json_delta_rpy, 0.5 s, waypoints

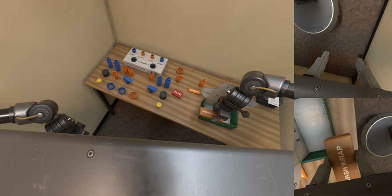R 385 -358 166, -2 0 -100, -96 28 2, 50. L 227 351 131, 0 -7 -100, 34 94 -7, 60. Base. Head 4 62. Camera 115 7 834, 47 3 -88, 7 -100 0

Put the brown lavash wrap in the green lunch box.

{"right": {"position": {"x": 40.7, "y": -101.6, "z": -72.1}, "rotation": {"roll": 0.8, "pitch": 1.4, "yaw": -0.4}, "grip": 0.44}, "left": {"position": {"x": -0.5, "y": -1.5, "z": 0.8}, "rotation": {"roll": 0.1, "pitch": 0.0, "yaw": 0.0}}, "base": {"forward": 0.1, "left": 0.0, "turn_left": 0.0}, "head": {"pan": -0.1, "tilt": 0.0}}
